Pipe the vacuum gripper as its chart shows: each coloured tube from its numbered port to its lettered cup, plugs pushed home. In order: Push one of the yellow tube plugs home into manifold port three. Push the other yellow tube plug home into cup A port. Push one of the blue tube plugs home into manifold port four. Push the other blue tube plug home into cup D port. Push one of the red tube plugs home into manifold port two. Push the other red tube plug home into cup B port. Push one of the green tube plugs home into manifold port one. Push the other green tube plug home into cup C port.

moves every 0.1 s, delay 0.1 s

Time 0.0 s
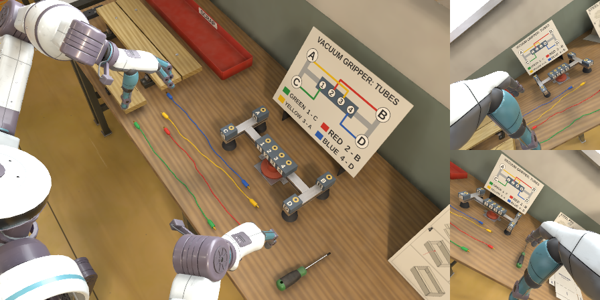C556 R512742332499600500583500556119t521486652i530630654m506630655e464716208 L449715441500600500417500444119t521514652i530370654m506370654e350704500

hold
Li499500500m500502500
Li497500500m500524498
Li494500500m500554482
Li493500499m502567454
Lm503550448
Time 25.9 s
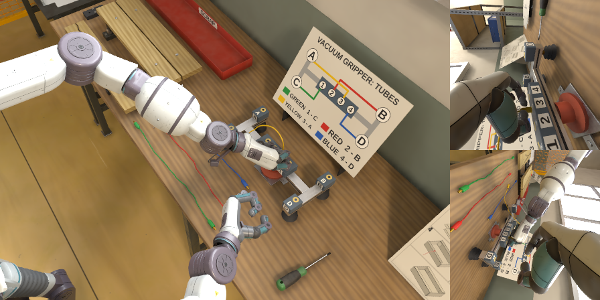C556 R530750366584541536464490593009t524537633i526579635m508554593e462718214 L549777433565552555430511571002t522458632i531428636m509444578e402702459

L470489508501499500500m500500507e479487522
L459491525501498499500t501501501i497496500m499500507e466488531
L454493535501497499500t501500501i497499500m499500507e458492535
R498501503500501501500 L452494539502497499500m500501506e455495534
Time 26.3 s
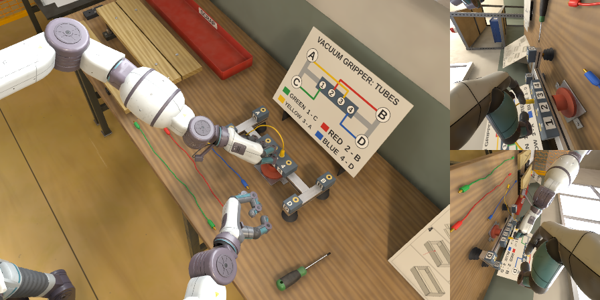C556 R530750366584541537464490593009t524537633i526579635m508554593e462718214 L535773438564551557429511570010t523463633i528421636m509444586e393697469

R493504513500503506500 L452494539502498499500m500501505e452495532
R487507525501505511500 L454492539502498499500m500501503e451494528
R480512539502507518500 L454493539501497499500e450495525
R474516549502509523500 L453495540501497499500e449496523
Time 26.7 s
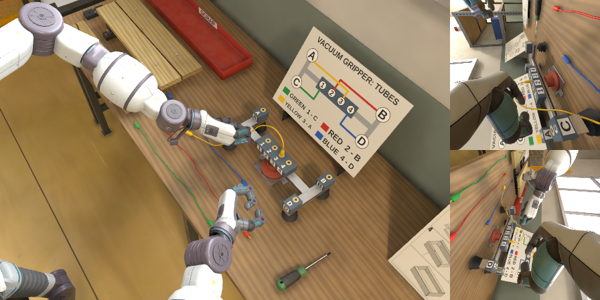C556 R526753373580550533470485594009t524537633i526579635m508554593e464722219 L515769454563548561427510568009t524463633i526421636m508445592e372695482

R471516554503509524500 L453495540502497499500e448496521
R471516555503509524500 L453493540502498499500e447495518
R472516553503510525500 L453493538502498499500e446495515
R473516553503510525500 L453493538502497499500e446496512
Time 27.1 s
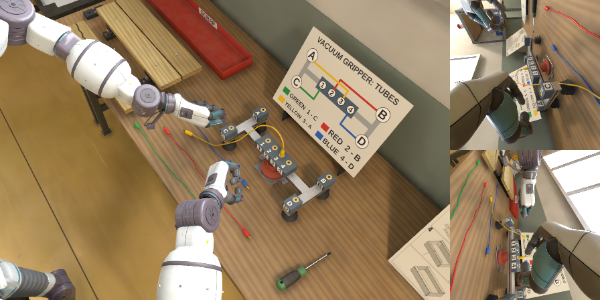C556 R513761396561575527490474596009t524537633i526579635m508554593e469740241 L495766471562545564425510565009t524463633i526421636m508446592e350693491

R473517552502509525500 L453494538501497499500e446497509
R473517553502509524500 L453493539501497499500e445496506
R473517553503510524500 L454492539502498498500e445496504
R473518552503510524500 L455494537502498498500
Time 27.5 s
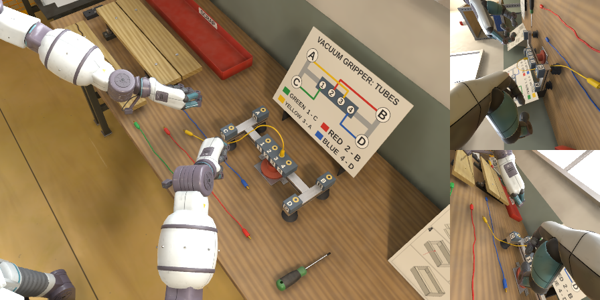C556 R500768419533592523514471595009t524537633i526579635m508554593e468754268 L474763487560543568422510562009t524463633i526421636m508446592e326691496

R473520552503509524500 L462496531501498499500
R474517552504509524500 L472494523501498499500
R474520551503509524500 L485498512501499500500
R474522551503510524500
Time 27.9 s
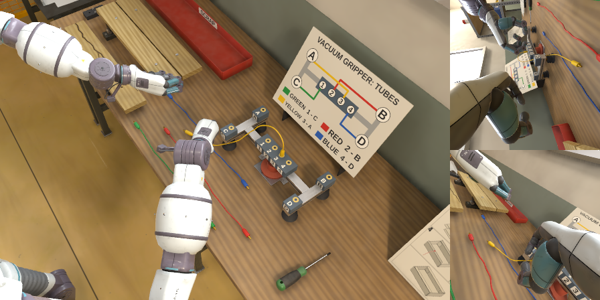C556 R487776442500597525537477590009t524537633i526579635m508554593e462764293 L459760499559541570421510560009t524463633i526421636m508446592e307691496

R475521552503510524500
R475522550503509524500e483504542 L501501500
R478525545503509523500e490498531
R485529535503509521500e486502525
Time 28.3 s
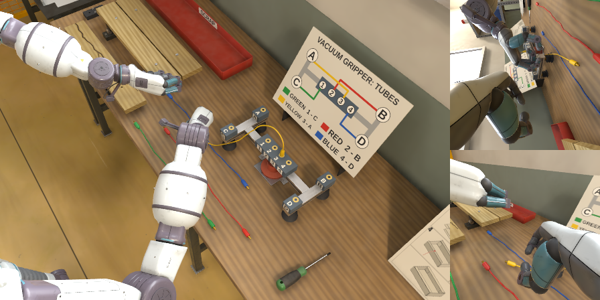C556 R475785464469590530555491583009t524537633i526579635m508554593e452769315 L459761500559541570421510561009t524463633i526421636m508446592e306691496

R496535517503507515500e484508512
R506537502502504509500
R511530494502503504500
R509523493501502503500
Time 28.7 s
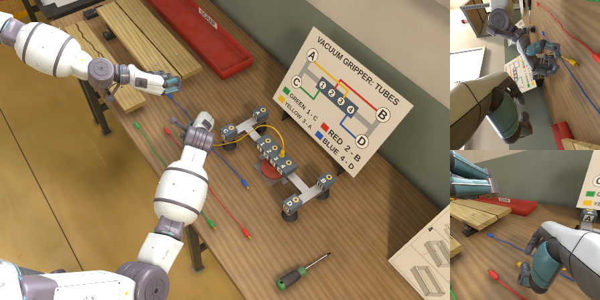C556 R473799471454581536562501578009t524537633i526579635m508554593e448770322 L459761500559541570421510561009t524463633i526421636m508446592e306691495

R505513496
R502504499
hold
hold
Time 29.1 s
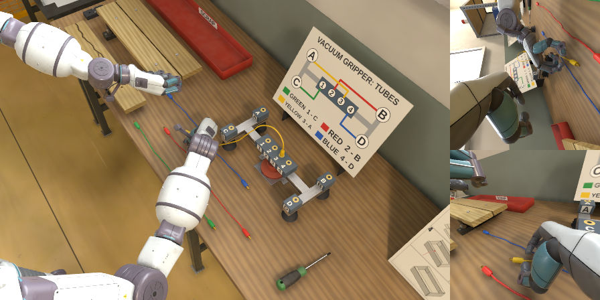C556 R475803470452580537563502578009t524537633i526579635m508554593e446771321 L459760500559541570421510561009t524463633i526421636m508446592e306691495

R500500500 L500500500
R497502503
R493504507
R490505509500499500500
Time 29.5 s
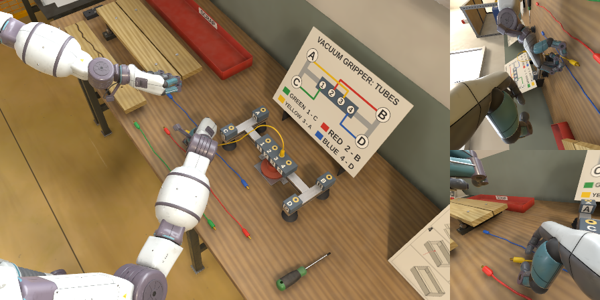C556 R474804470453580537563502577009t524537633i526579635m508554593e446772321 L459760500559541570421510561009t524463633i526421636m508446592e306691495

R491504509
R495505505
R499507501
R500507499
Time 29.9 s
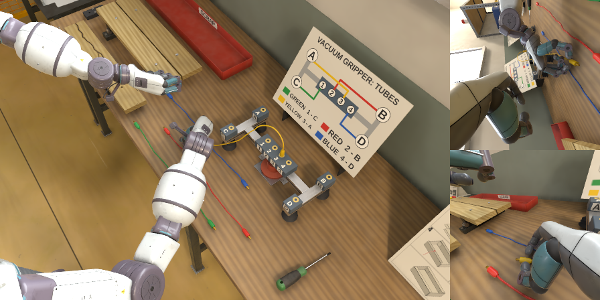C556 R471806473452580536562502578009t524537633i526579635m508554593e444772324 L459761500559541570421510561009t524463633i526421636m508446592e306691495

R500505500
R500504500
R499504500
R499504500
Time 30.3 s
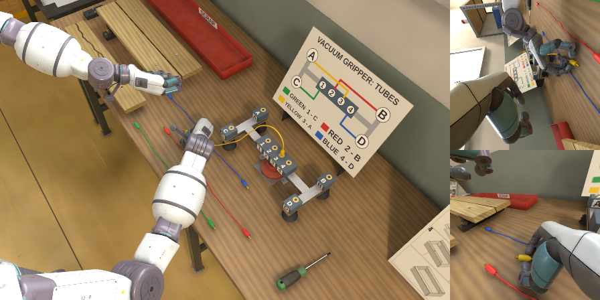C556 R471808473452580536563502578009t524537633i526579635m508554593e444772324 L459760500559541570421510561009t524463633i526421636m508446592e306691495

R500505500
hold
R500505500500500500500t500502500i500499500
Rt499505500i500495500
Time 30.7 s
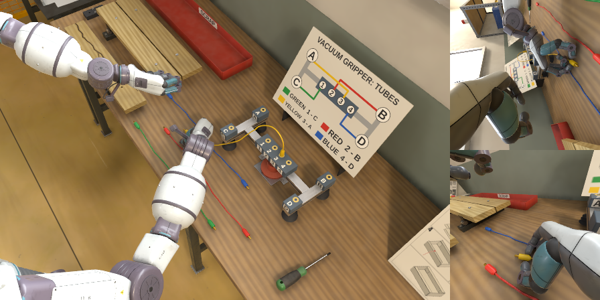C556 R471808473453580537563501578009t525537633i526579635m508554593e444772324 L459760499559541570421510561009t524463633i526421636m508446592e306691495

hold
hold
Rt499502500i500496500
Ri500496500
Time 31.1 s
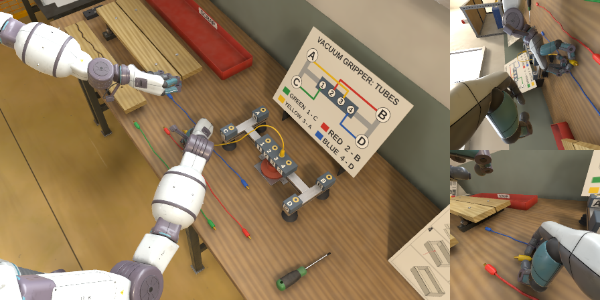C556 R471808473453580537563501578003t525541633i527575635m508554593e443773324 L459761499559541570421510561009t524463633i526421636m508446592e306691495

Rt499502500i500496500
Rt499499500i500499500
Rt499503499i500497499m500500498
R499504500t500505498i501495498m500499496
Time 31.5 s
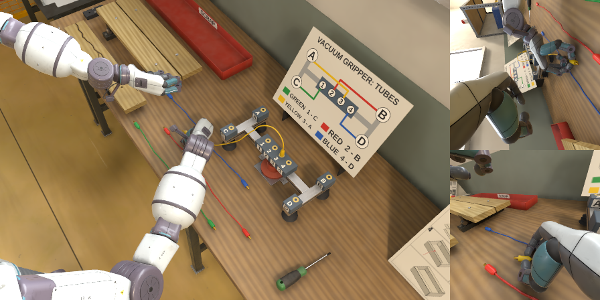C556 R471808473453580537563501578001t525542633i527572635m508554593e444773324 L459761499559541570421510561009t524463633i526421636m508446592e306691495

Rt500506498i501494498
Rm500500496
Rm500500496
Rt500506498i501495498m500500496
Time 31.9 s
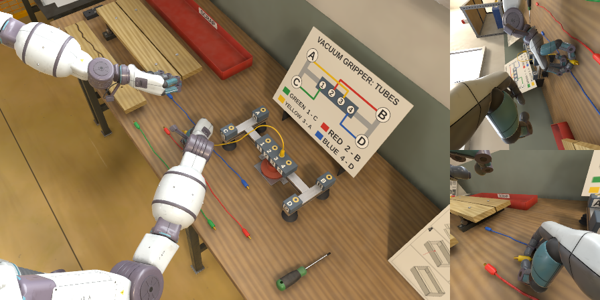C556 R471808473453580537563501578000t525542632i527571635m508554588e443773324 L459761500559541570421510561009t524463633i526421636m508446592e306691495

Rm500500496
hold
Rm500500496
R500499500t500508497i501493497m500500496
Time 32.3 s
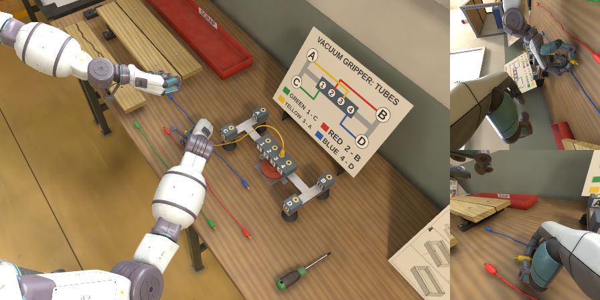C556 R471808473453580537563501578000t525542633i527571635m508554584e444773324 L459760500559541570421510561009t524463633i526421636m508446592e306691495

R500493500500499498500t500513495i502489494m500501497
R500484500500498495500t501514494i502488494m500501498
R505472494499496490500t501509496i502491496m500501498
R511465485499493485500t500507497i501493497m500501498
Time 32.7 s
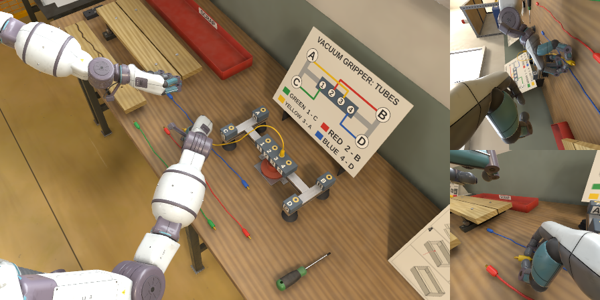C556 R471804473456582536561498579000t525544633i527571635m508555580e444772323 L459760500559541570421510561009t524463633i526421636m508446592e306691495

R522463474499491480500t501509496i502491496
R529466464498489477500t501511495i502490495
R533467460498488475500t501512494i502488494
R533467459498488475500t501514493i502487493
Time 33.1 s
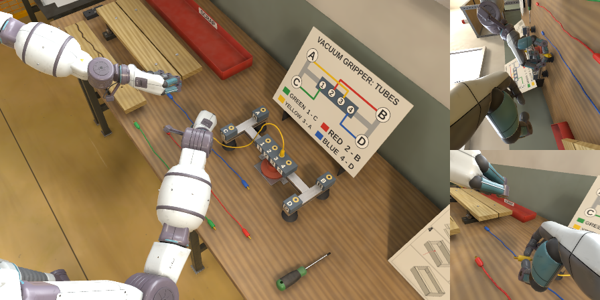C556 R482789461480593529547483587000t525543633i528571635m508556579e455767314 L459760500559541570421510561009t524463633i526421636m508446592e306691495

R532468459498488475500t502515492i503486492
R533468461498488475500i503486492
R533471470498488475500t502516492i502485492e527473468
R534475483498488475500
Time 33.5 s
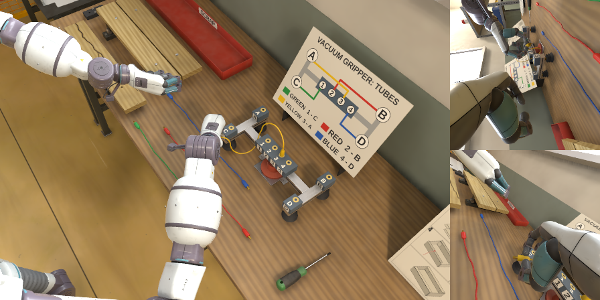C556 R497775444512596526522471593000t525543633i531570635m508556579e467758297 L459760500559541570421510561009t524463633i526421636m508446592e306691495

R535481503498489475500t502515493i499487493
R534486522498489475500t502513493i494490494
R533490538498488475500t504514493i494490494
R534492546498489475500t505515492i497487493
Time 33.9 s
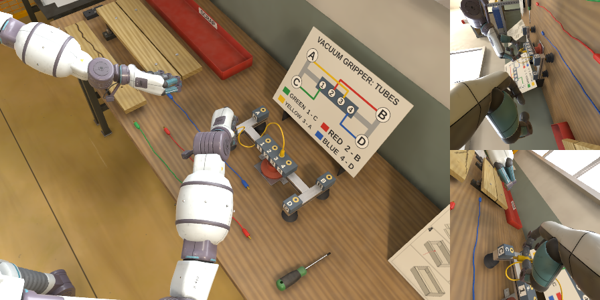C556 R513767447543586529495471596000t522544633i530570635m508556579e475748295 L459760499559541570421510560009t524463633i526421636m508446592e306691495

R535494549498489475500t505516492i502486492
R535494550499488474500
R535494549499488474500
R532497546499489475500
